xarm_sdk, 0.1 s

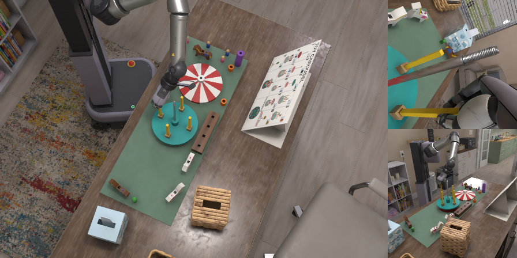R 239 -467 190, -21 14 -97, -56 -83 0, 2, tips 13 27 104, 14 46 105, 5 37 57, -8 35 50. Base. Camera 271 -1137 1671, 6 35 -93, 100 -8 4
arm.set_servo_cartesian([238.9, -467.5, 189.8, 180.0, 14.9, -33.8])
arm.set_gripper_position(18)
arm.move_thumb(12.8, 27.1, 104.5)
arm.move_index(13.6, 45.9, 105.4)
arm.move_middle(5.5, 36.8, 56.5)
arm.move_ring(-8.2, 34.9, 49.6)
base.move(0.0, 0.0, 0.0)

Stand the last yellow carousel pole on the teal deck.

arm.set_servo_cartesian([238.9, -468.4, 187.3, 180.0, 14.9, -33.8])
arm.set_gripper_position(2)
arm.move_thumb(13.7, 32.1, 103.4)
arm.move_index(14.8, 41.1, 104.2)
arm.move_middle(5.5, 36.8, 56.6)
arm.move_ring(-8.2, 35.7, 49.7)
